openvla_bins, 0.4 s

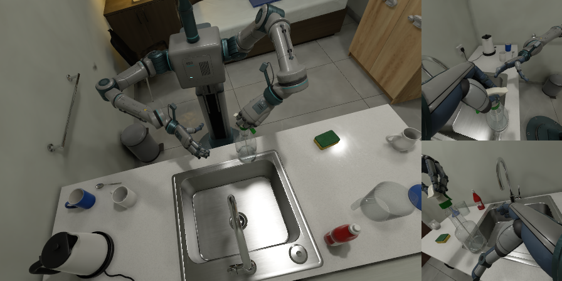R -17 -10 910, 92 4 38, 20 79 -58, 93, tips 15 -28 111, 21 122 107, 4 124 110, -12 124 107, -30 118 85. L 113 -84 775, -18 18 97, 72 -64 25, 11, tips 16 -34 121, 20 -60 122, 6 -61 123, -12 -54 119, -28 -58 108. Camera 961, -17 -52 -84

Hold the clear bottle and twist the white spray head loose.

143 156 147 139 134 114 255 128 127 128 128 128 128 128 127 129 128 128 128 128 128 128 102 122 139 137 154 170 2 128 128 128 128 128 128 128 128 128 128 128 128 128 128 128
